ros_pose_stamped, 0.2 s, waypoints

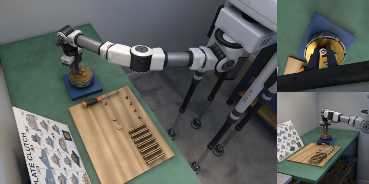R 786 -412 107, 0 0 -100, -77 -63 0, 19. Base. Camera 932 410 933, -35 -52 -78, -87 49 7
pose: {position: {x: 0.7859, y: -0.4124, z: 0.1069}, orientation: {x: -0.903, y: 0.429, z: 0.002, w: 0.001}}
gripper: {position: 0.0186}
base: {forward: 0.0000, left: 0.0000, turn_left: 0.000}

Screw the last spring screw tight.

pose: {position: {x: 0.7844, y: -0.4140, z: 0.1069}, orientation: {x: -0.765, y: 0.645, z: -0.002, w: -0.002}}
gripper: {position: 0.0000}
base: {forward: 0.0000, left: -0.0001, turn_left: 0.000}
